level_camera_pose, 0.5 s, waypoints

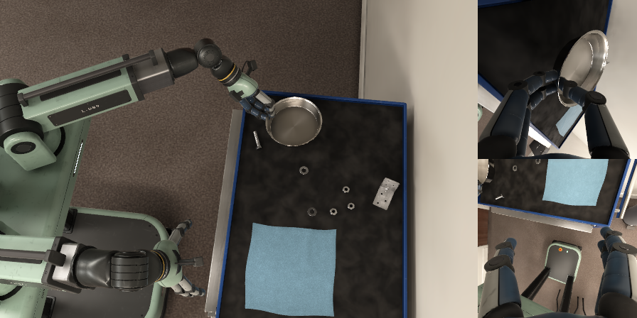R -138 1145 260, 32 90 29, 13 26 -96, 126, tips 0 -75 146, 12 74 147, -12 74 147. L 42 1290 687, 63 71 -32, 63 -71 -32, 0, tips 0 6 145, 12 -7 146, -12 -7 146. Camera 1368, -3 92 39, 100 3 0
R465786315532590529513526404126t500500500i500500500m500500500 L510823422563571468563429468000t500500500i500500500m500500500

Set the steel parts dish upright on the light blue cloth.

L510818422564570468563429469000t500473481i500521488m500521488
